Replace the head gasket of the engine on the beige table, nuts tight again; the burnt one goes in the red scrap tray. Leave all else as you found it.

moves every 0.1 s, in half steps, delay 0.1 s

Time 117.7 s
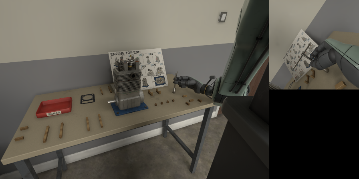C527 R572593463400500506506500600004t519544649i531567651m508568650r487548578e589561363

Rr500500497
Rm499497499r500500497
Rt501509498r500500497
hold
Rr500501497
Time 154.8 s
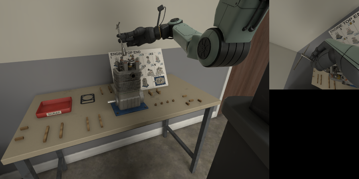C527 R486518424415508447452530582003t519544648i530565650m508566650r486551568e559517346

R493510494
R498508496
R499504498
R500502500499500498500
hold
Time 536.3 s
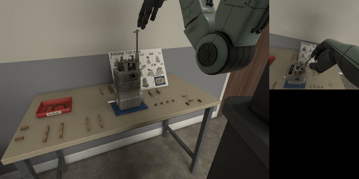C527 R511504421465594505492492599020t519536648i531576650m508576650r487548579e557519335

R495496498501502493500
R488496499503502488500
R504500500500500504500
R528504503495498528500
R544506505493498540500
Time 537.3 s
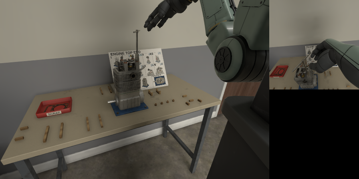C527 R519507422430572498492495600021t519536648i531576650m508576650r487548580e563521323

R510550502491498559500
R505552502491498560500
R501552502493498558500
R496550500491498554500
R481538497492498543500
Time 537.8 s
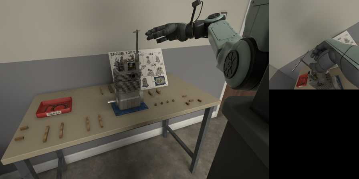C527 R520518422403523492491498600021t519536648i531576650m508576650r487548580e562521313

R468526497497498528500
R456516495499500512500
R449508494
R456504495
R470502496
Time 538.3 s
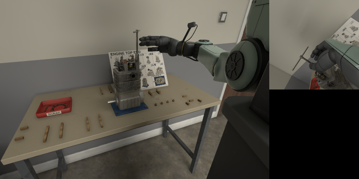C527 R511524421401500490490500599021t519536648i531576650m508576650r487548580e562521311

R486502497500500500500
hold
R500500500
hold
Rt500501500i500499500m500499500
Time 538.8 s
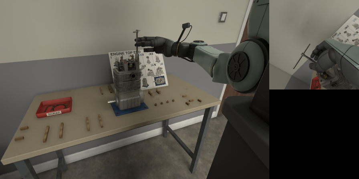C527 R507524420400500490490500600021t519536648i531576650m508576650r487548580e562521310

R498498501t500504500i500496500m500496500
R496498502m500496500
Rt500504500i500496500m500495500
Rt500503500i500496500m500495500
Rt500503500i500496500m500495500
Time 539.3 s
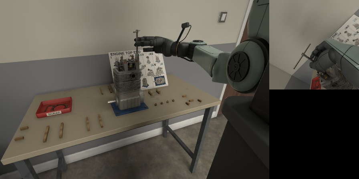C527 R506524420400500490490500600012t520541648i531572650m508571650r487548580e562521311

Rt500503500i500496500m500495500
Rt500503500i500495500m500495500
Rt500499500i500495500m500501500
Ri500495500m500501499
Rt500503499i499499500m500497499
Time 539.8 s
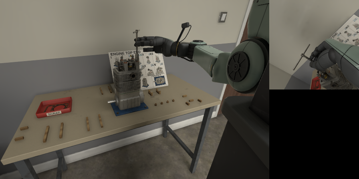C527 R506524420400500490490500600006t520541649i531566650m508567650r487548580e562521311

Rt500509498i499499499m500495499r500501497
Rt501510498m499495499r500500496
hold
Rt500507498i499497499r500500497
Rm500495498r500500497
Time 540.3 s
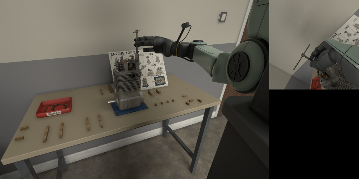C527 R506524420400500490490500600004t520543649i531566650m508566650r487548576e562521311

Rr500500497
Rr500500497
hold
Rr500501498
hold
Rr500501498
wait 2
R500496500t501510497i499496498m499493497r500501500
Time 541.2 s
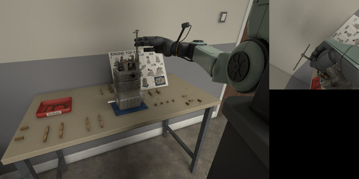C527 R506524420400500490490500600004t519543649i530566650m508566650r487550570e562521311

R500490500t501515495i499493497m499491495r500501499
R500484500m499491496
R500480500t502515495r499501499
R496478502498498501500i499494498r499501499
R488478507496494500500
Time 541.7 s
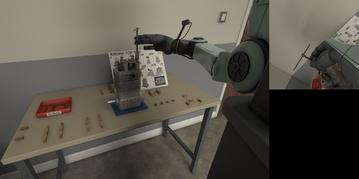C527 R506521420400500490490500600003t519543648i531565649m508565650r487551569e562521310

R468482523489484494500
R451490537483474490500
R440494548480468489500
R437498551477466488500
R437498550477466486500
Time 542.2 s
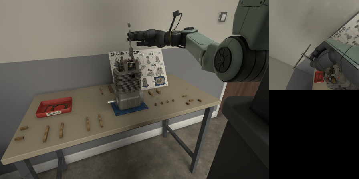C527 R496517427404503472472513595003t520543648i531566650m508565650r486552568e562520328

R437498545477468486500
R444500537479472487500
R453506532484476489500
R472510521490484493500
R491512508
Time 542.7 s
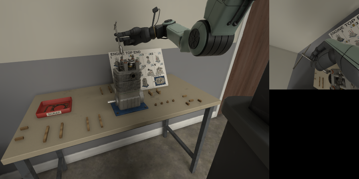C527 R481518436416503446450534580003t520543648i531566650m508565650r486552568e557512359

R500510500
hold
R501498497501502497500
hold
hold
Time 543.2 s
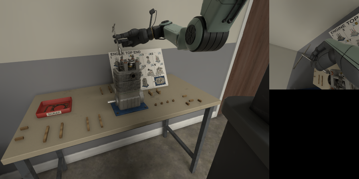C527 R479520438418504442448537577003t520543648i531566650m508565650r486552568e556511362

hold
hold
hold
R500500500
hold
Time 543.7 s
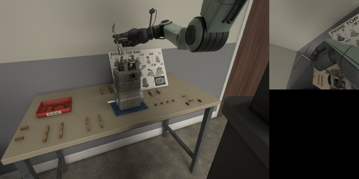C527 R479520438418505442448537577003t520543648i531566650m508565650r486552568e556511361

R504504500502506504500
R508508499504510505500t500514496m500491495
R505510496503508503500
R501508497
R503506497
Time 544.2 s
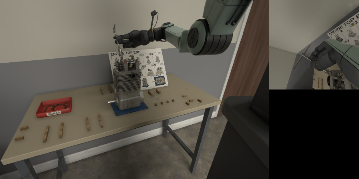C527 R480522438415504447451534580003t519543649i531565650m509565650r486552568e557512358

R505504496
R506500493
R507500490498496501500
R503502492495484504500
R500504496494476507500
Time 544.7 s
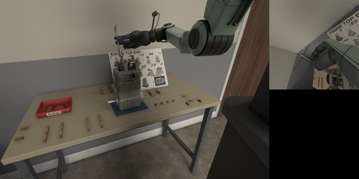C527 R481522437416503446450535580003t520543649i531565650m509565650r486552568e557513357

R499504498495482504500
R500500500498496501500
R505498496505514498500
R511496491513530494500t501516495i499496499
R515494489514536492500
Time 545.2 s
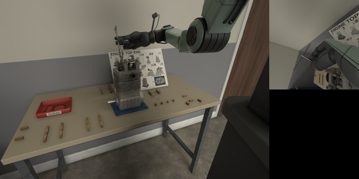C527 R482522436418502443447533578003t519543649i531565649m509565650r486552568e557511360

R512496493511532495500
R508498494510516502500
R503500497506496508500
R499502498504476514500
R499502498503464516500
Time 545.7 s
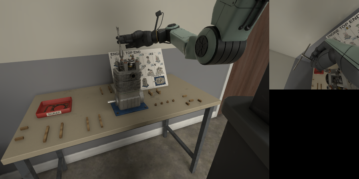C527 R483521434410506457459526588003t519543649i531565650m509566650r486552568e559517346

R499500498504462518500
R503498497506476515500
R508498492511494510500
R510498489511516506500
R513498485510536502500
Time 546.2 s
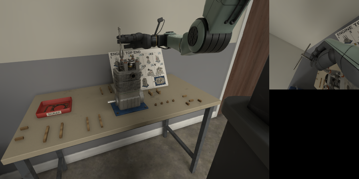C527 R485521432421498438438512578003t519543649i531565650m509565650r486552568e558511360

R515498485510544502500
R511498486511530506500
R507498490510512509500t502515495m498489495
R502502499508490509500
R499504503506474508500
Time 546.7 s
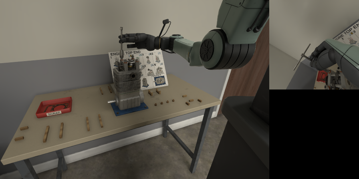C527 R487521430409499459459502591003t519543649i531565650m509566650r486552568e560518341

R500502504502478505500
R499500503501490502500
R498500501
R498502501
hold
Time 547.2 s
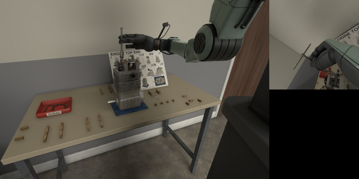C527 R487522430415497447447497585003t520543649i531565650m508565650r486552568e559515351

hold
hold
hold
hold
hold
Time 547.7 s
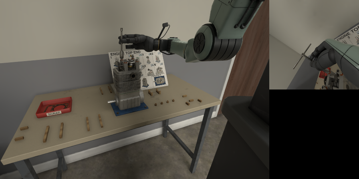C527 R486522431415497447447497585003t520543649i531565650m508565650r486552568e559515351

hold
hold
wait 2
Rt500508498i500498499m499495498
Rt501500500i500499500m500499500
Rt500499500i500501500m500501500
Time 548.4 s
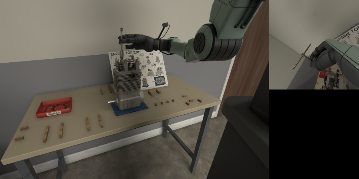C527 R486522430415497447447497585004t519543649i531565650m508565650r486552568e559515351

hold
Rt500500499i500502500m500501500
Rt500499500m500501500
Rt500496500i500505500m500505500r500500501
Rt500493500i500509500m500511499r500498505
Rt500491500i500512500m500512500r501497508
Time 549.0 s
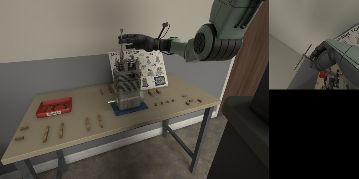C527 R487522430415497447447497585009t519540649i531568650m508568650r486552568e559515351

Rt500490500i500512500m500512500r501497508
Rt500490500i500511500m500511500r500499506
Rt500489500i500511500m500511500r500500504
Rt500489500i500511500m500511500
Rt500488500i500511500m500511500
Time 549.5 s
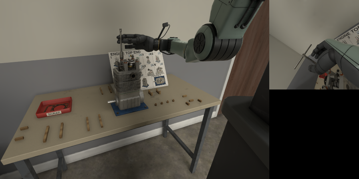C527 R487522430415497447447497585042t519525649i531586650m508587650r486548578e559515351

Rt500489500i500511500m500511500
Rt500493500m500507500
Rt500497500
hold
hold
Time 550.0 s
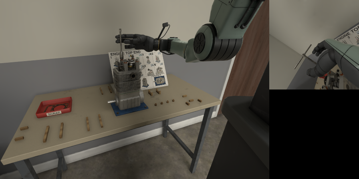C527 R487522430415497447447497585070t519511649i531601650m508600650r487549579e559515351

R503500501
R514500507503500497500
R530498518506502493500
R542490525510504489500
R552482530517504479500
R544472526525506472500
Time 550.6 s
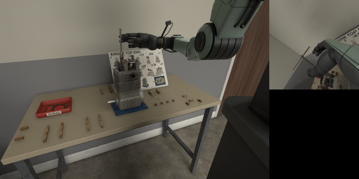C527 R492522434414504448448496586070t519511649i531601650m508600650r487549579e561515353

R520462511529508467500
R502456499530508465500
R498452495533510461500
R496450495536510458500
R493448494536510458500
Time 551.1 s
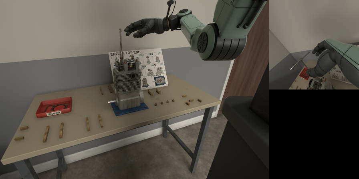C527 R498513438419544462453488587070t519511649i531601650m508600650r487549579e562515351

R486452489538510457500
R476460480541510454500
R469468474539510455500
R466478473536510458500
R466484473535510461500
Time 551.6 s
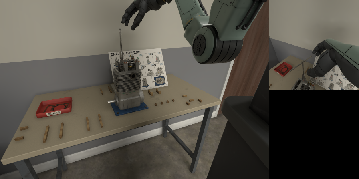C527 R495503436442581491454477586070t519511649i531601650m508600650r487549579e557516347

R466488473533508461500
R467496475532508462500
R471506478529508466500
R482520484517506479500
R495532493506502493500
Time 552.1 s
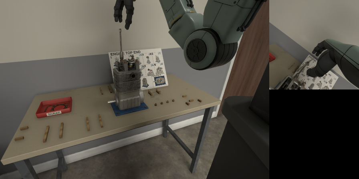C527 R488501430476594524451467581070t519511649i531601650m508600650r487549579e550518340

R503526501
hold
hold
hold
hold
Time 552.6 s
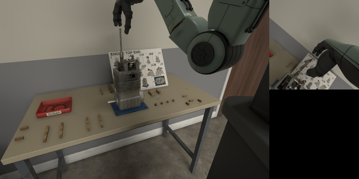C527 R487506429482594529451466580070t519511649i531601650m508601650r487549579e551519336

hold
R482500493
R460500485
R443500494
R435500515
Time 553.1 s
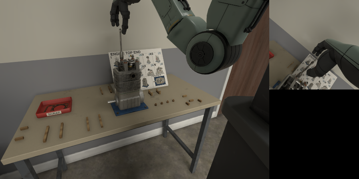C527 R482506427482594529451466580070t519511649i531601650m508601650r487549579e550518336

R440500543
R458500564
R492498576
R526498574t501501499
R557498551
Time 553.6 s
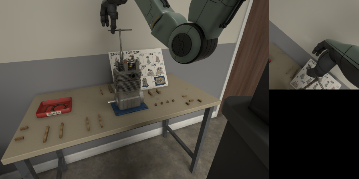C527 R470506437483594528450467580071t519511649i531601650m508601650r487549579e540514347

R577500521
R577500482
R562500451
R529500431
R495502424t499499501
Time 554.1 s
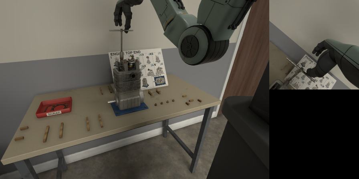C527 R486506443482594529451466580069t520512648i531601650m508601650r487549579e548516344

R459502437
R433502457
R424502496
R429500531
R452500560
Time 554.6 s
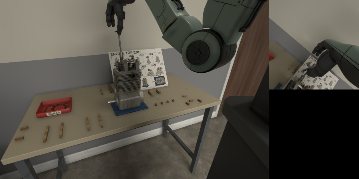C527 R476506428482594529451466580070t519511649i531601650m508601650r487549579e546517338

R484500574
R525498572
R555498557
R576500524t500501499
R580500489t500501499
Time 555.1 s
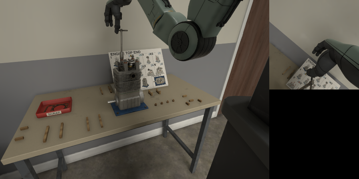C527 R475506446482594528450467580071t520511649i531601650m508601650r487549579e542514350

R561500454
R533500431
R495500424
R461502432
R434502459
